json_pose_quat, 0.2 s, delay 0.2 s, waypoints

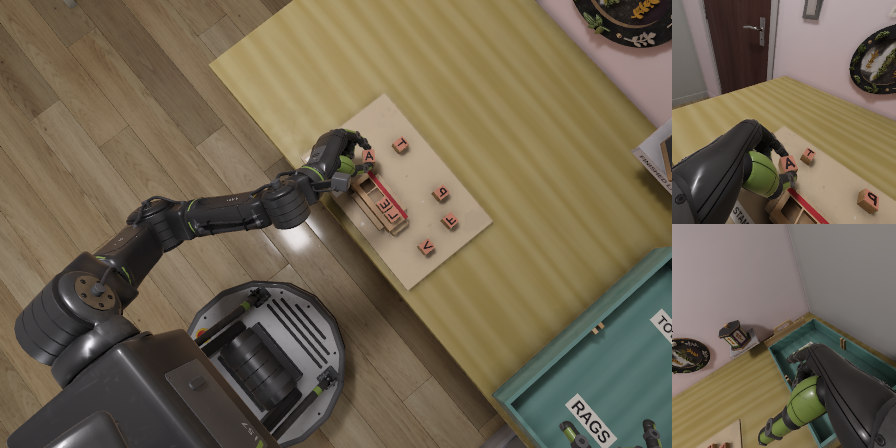R 471 -356 315, 49 67 -56, 73 -67 -15, 72, tips 15 -12 123, 16 105 124, 7 43 75, -10 40 66, -21 39 60. L 531 171 84, 57 -42 -71, -60 -80 -1, 10, tips 15 -29 124, 15 -63 125, 7 -45 63, -10 -42 56, -22 -42 51. Base. Camera 319 19 988, 9 10 -99, 75 -66 0
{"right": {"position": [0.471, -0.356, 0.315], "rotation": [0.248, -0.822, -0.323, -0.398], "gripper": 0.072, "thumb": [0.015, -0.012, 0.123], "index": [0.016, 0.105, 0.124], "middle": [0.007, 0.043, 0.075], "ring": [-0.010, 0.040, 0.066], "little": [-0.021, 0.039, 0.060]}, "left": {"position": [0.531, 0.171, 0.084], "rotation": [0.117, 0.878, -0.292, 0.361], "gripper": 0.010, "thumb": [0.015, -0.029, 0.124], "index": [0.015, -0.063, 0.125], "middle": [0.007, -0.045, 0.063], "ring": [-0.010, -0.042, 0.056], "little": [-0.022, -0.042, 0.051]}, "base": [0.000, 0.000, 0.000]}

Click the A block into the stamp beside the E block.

{"right": {"position": [0.471, -0.355, 0.315], "rotation": [0.248, -0.822, -0.324, -0.398], "gripper": 0.071, "index": [0.016, 0.106, 0.124], "middle": [0.006, 0.043, 0.075], "ring": [-0.010, 0.040, 0.067]}, "left": {"position": [0.522, 0.152, 0.087], "rotation": [0.170, 0.823, -0.420, 0.342], "gripper": 0.000, "thumb": [0.017, -0.049, 0.118], "index": [0.018, -0.045, 0.119], "middle": [0.007, -0.045, 0.062], "ring": [-0.010, -0.044, 0.055], "little": [-0.021, -0.041, 0.051]}}
